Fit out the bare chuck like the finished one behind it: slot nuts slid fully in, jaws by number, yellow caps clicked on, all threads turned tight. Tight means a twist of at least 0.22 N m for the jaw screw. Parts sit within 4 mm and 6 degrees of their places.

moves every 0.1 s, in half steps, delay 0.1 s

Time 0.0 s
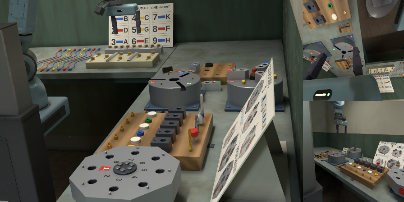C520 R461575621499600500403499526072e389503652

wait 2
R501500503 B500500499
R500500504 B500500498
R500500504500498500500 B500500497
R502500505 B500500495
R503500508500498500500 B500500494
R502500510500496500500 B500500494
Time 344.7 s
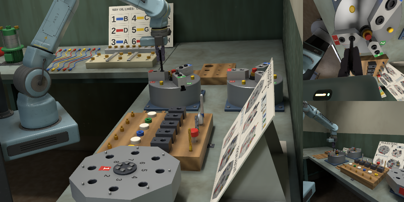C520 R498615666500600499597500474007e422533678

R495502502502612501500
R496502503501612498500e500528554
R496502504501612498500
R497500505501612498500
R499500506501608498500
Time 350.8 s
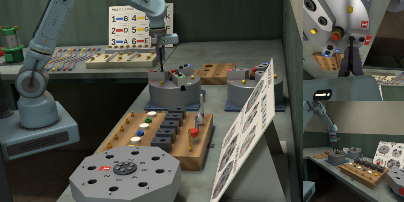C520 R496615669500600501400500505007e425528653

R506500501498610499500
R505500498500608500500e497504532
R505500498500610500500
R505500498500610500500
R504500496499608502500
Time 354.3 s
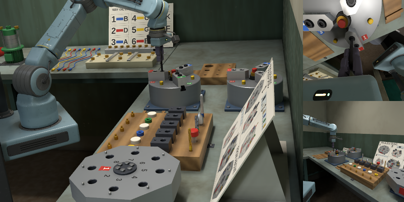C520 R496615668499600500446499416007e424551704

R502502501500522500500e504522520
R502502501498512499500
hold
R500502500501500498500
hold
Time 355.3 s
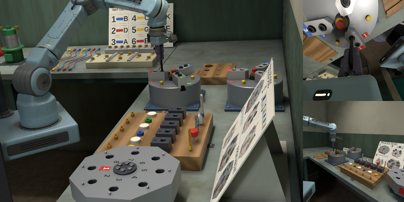C520 R496613668500600500437500422007e424553706

R502496496500436500500
R503498495500418500500
R503498495500410500500
R502498496500410500500
R503498499501430498500
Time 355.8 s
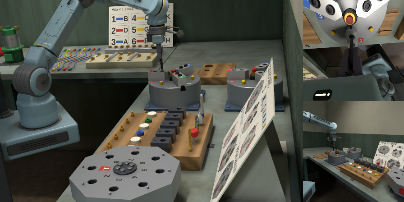C520 R496612667499600499497499400007e422544697

R503500499500450500500
R501506498500468500500
R501510498500484500500
R498510499
R499510502
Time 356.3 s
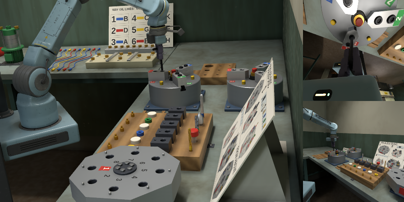C520 R497613666500600500539500408007e422539691

R499508502500504500500
R500508500500506500500
hold
hold
R499506502
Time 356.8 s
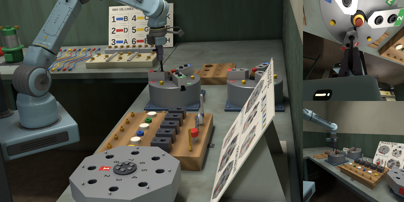C520 R497614666500600500537500407007e422540692

R499502502
R499502502502496501500
R500502500502492501500
R499500497500498500500
R499500497500504500500
R501500498500510500500
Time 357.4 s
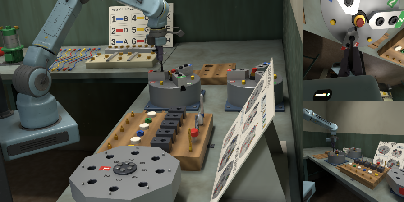C520 R497614666500600500540500408007e422540691

R503500499499512502500
R502500501
hold
R499500502499494497500
R499498502499488497500
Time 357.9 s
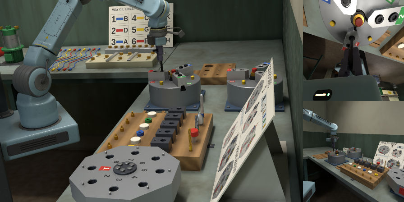C520 R497614666499600500534500406007e423540692

R498498499500490500500
hold
R499502497500502500500
R500502496500508500500
R502500496499512502500
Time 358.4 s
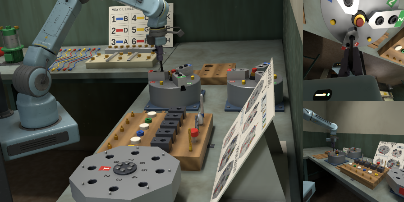C520 R496614666500600500539500408007e422539691

R503502499499510502500
R502504501498500499500
R500506500498494499500
R500506500498494499500
hold
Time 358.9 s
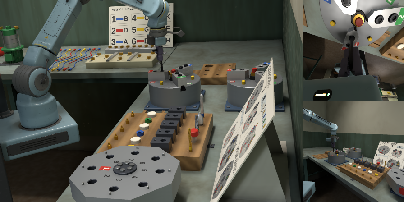C520 R497615666500600500536500407007e422540692

hold
R500500500500510500500
R499500502500520500500
R499500502500522500500
R499500502500522500500
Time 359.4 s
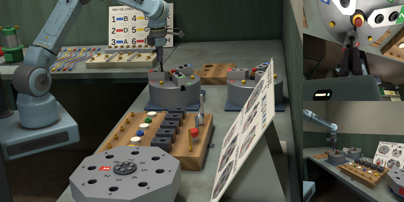C520 R496615666500600500530500405007e422541693

R500500500501518498500
R500500500500494500500
hold
hold
hold
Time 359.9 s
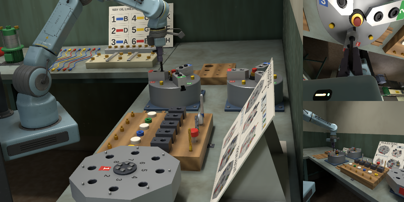C520 R496615667499600500526500403007e422541694

hold
R500500500500512500500
R500500500503524499500
R500500500501518498500
hold
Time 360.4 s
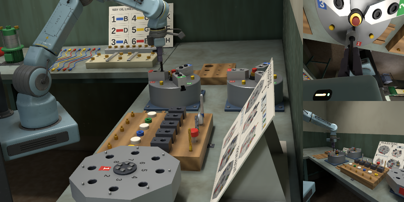C520 R496615667500600500516501401007e423542695

R500500500500504500500
hold
hold
R500500500501492498500
R501498498501484498500
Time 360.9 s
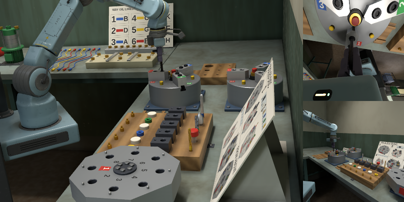C520 R496615667500600500516500401007e423542695

R500490500500486500500
R500482500499490502500
R502476496500476500500
R505474494500452500500
R511472492500424500500
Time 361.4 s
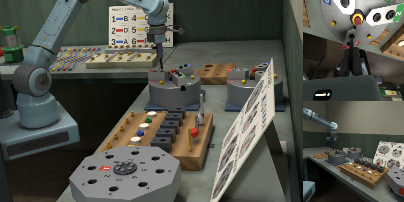C520 R497611666500600500536500407007e422540692

R513474491500404500500
R517484488500394500500
R520492487498390499500
R521498488498388499500
R521500488501390498500
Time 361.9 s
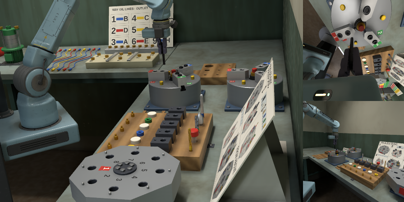C520 R501606663500600499597500474007e423533678

R521500486500392500500
R521500486500390500500
R520500487500390500500
R520498487498392499500
R519498489498394499500
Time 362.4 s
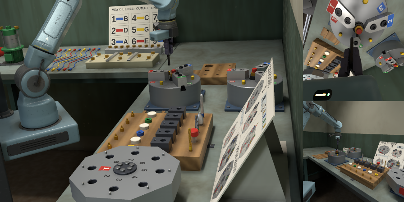C520 R507606659500600500571500570007e428532667

R517500488501390498500
R514500489500390500500
R512498490498392499500
R509500491498392499500
R507500490500392500500
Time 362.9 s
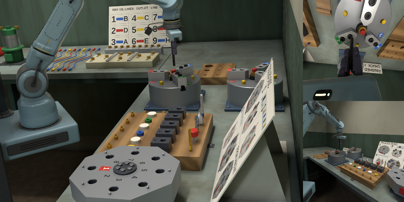C520 R511606657500600500476500597007e431533658

R504498493500392500500
R500500496500392500500
R497500496500390500500
R497500496500390500500
R496500498501392498500
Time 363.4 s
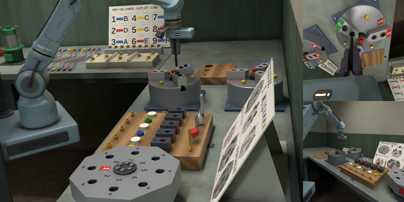C520 R511606655500600500404500528007e433533650

R495500497501394498500
R496498496500398500500
R497498496500420500500
R501500498500444500500
R501500498500474500500
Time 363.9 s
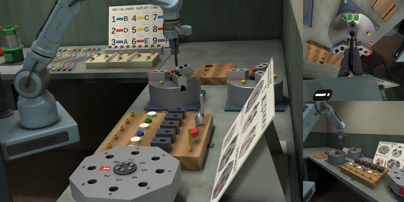C520 R510606654500600501417501444007e432532643

hold
hold
R499500502
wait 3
R500512500498506499500
R499526502498512499500
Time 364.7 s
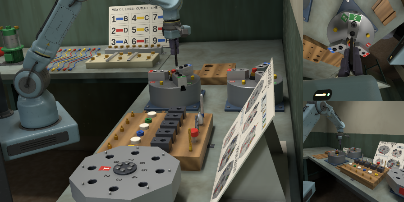C520 R510606654500600501421500439007e432533642

R499528502500510500500
R500522500
R499516497
R500512500500502500500
R500506500500508500500e502502510
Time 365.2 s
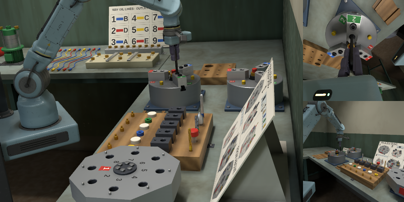C520 R510612654500600500417500444007e434533643

R502506501500514500500
R502506501500520500500
R502506501500522500500
R502508501500506500500
R500506500500490500500
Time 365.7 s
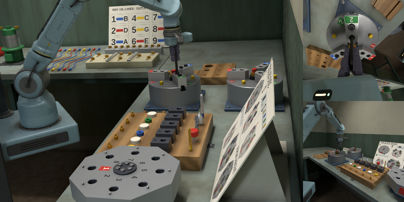C520 R510613654501600500410500456007e434534644

R498502499500490500500
hold
hold
R502498501500522500500
R501498503500546500500
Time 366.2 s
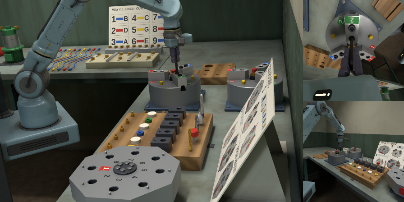C520 R510614654500600500412500453007e434534645

R503500504500572500500
R503500504500592500500
R504500504499604502500
R505500503499606502500
R504500500500608500500
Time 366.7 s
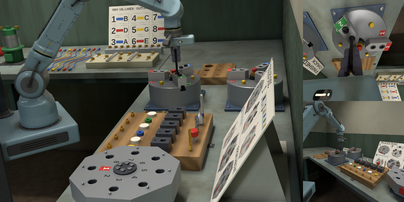C520 R511614655500600500402500522007e434534650

R504500500500608500500
R504500500500608500500
R505500498500612500500
R504500497500612500500
R504502497499610502500
